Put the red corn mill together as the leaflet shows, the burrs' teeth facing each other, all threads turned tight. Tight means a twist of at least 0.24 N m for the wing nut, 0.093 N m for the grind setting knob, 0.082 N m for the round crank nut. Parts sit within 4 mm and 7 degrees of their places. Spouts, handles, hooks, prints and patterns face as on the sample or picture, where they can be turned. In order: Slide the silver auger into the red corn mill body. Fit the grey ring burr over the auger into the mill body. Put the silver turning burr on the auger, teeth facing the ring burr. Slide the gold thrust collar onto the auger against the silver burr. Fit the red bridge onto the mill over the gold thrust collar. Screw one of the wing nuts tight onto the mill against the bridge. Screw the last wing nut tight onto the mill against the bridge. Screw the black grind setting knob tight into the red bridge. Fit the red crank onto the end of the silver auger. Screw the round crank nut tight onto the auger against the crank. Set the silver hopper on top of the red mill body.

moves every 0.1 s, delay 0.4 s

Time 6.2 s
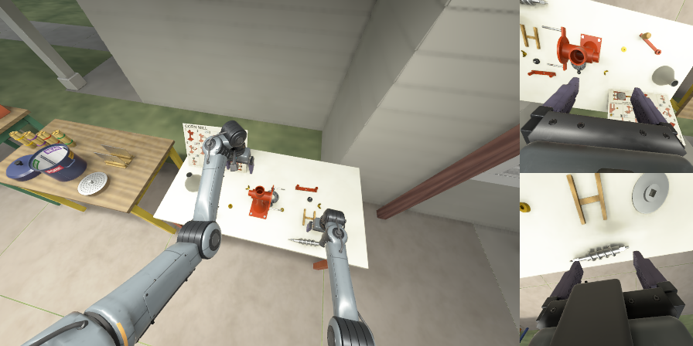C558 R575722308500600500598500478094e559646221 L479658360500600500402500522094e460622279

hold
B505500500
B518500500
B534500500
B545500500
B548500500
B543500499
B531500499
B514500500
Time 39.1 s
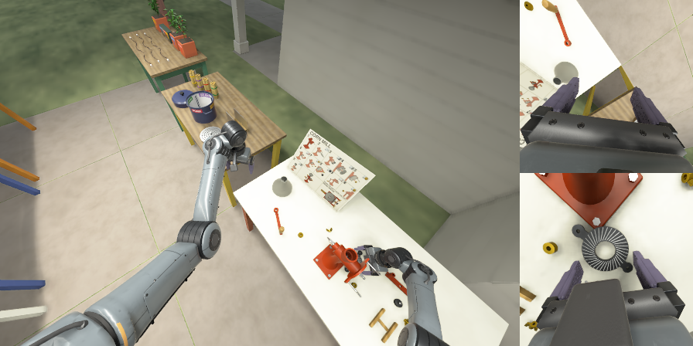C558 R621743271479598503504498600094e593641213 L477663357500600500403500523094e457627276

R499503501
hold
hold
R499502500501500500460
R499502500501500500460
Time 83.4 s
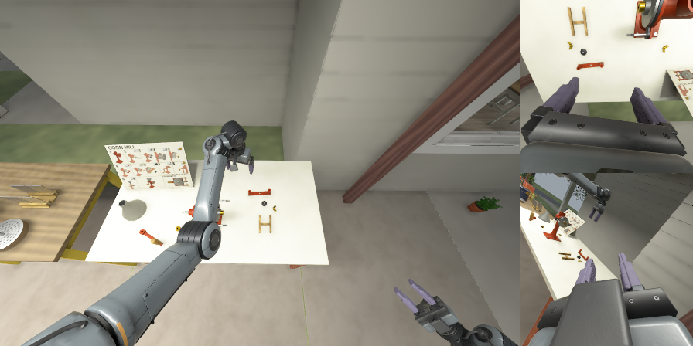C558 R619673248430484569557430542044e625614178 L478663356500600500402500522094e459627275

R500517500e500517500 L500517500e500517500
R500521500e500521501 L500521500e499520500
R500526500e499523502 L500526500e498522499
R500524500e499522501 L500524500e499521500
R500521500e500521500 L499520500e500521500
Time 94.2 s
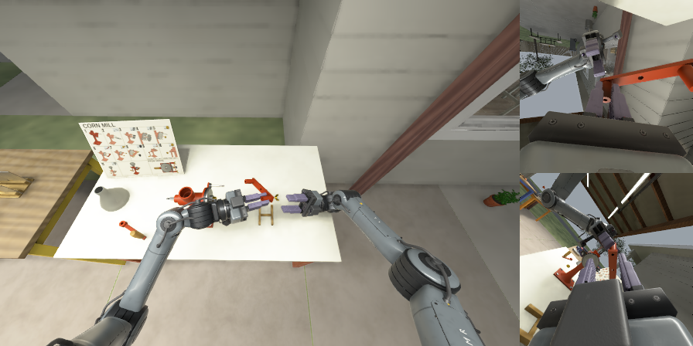C558 R522650309408465483525413542044e590616253 L507640307594515531470492595017e410653223

hold
L500500499501500500500
L500499500
R500500500
hold
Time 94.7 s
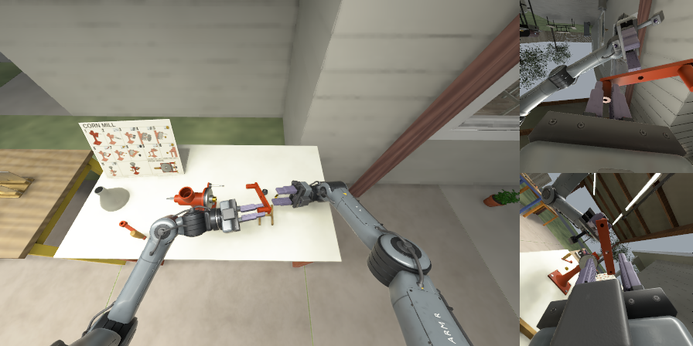C558 R515648314409466476522411541044e579614259 L504637297598499519481484597017e406652217

hold
R497499500
R494498499500500501500
R490497498
R487496497499501501500
R485494497
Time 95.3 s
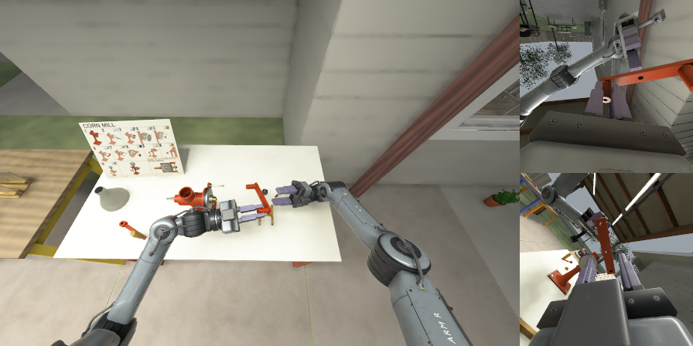C558 R515648314409466476522411541044e579614259 L504637297598499519481484597017e406652217

R483493496
R484493497
R487495497
R490497497e497502500
R493498498
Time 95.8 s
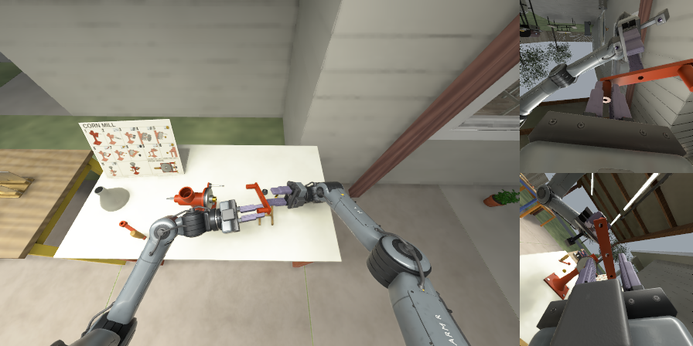C558 R509646312409464477524412541044e580616258 L504637297598499519481484597017e406652217

R496498500
R498499500
hold
hold
hold
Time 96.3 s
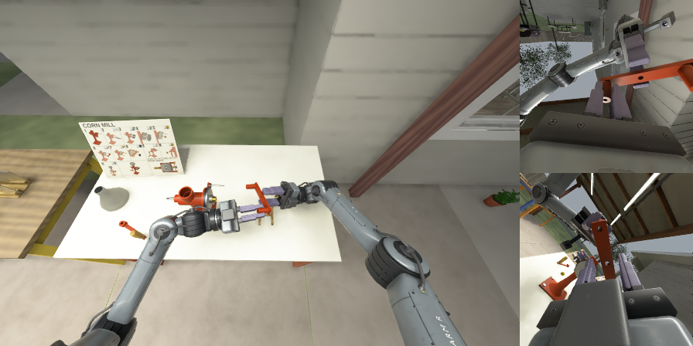C558 R502643311409464477524412541044e579616257 L504637297598499519481484597017e406652217

R500500500500500500460
R500500500500500500460
R500500500500500500460
hold
R500499500500500500463
R500500500
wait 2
